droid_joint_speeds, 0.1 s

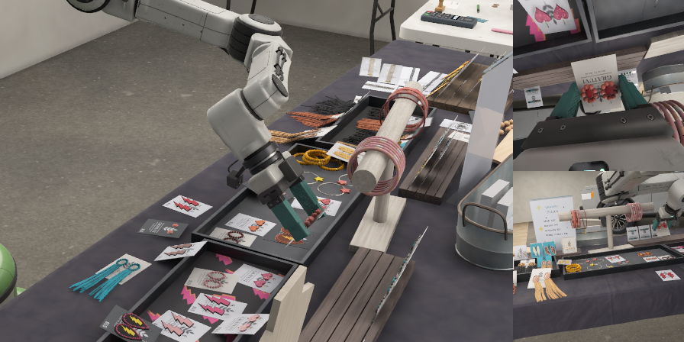R joints 33 78 87 82 -37 -78 -73, 571 -632 115, 48 -48 -73, 71 70 1, 70. Torso joints 337. Camera -20 -1802 823, 35 84 -43, 93 -36 6

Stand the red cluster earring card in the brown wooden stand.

[0.57, 0.05, -0.05, -1.04, 0.15, 0.51, 0.13, 0.28, -0.012]
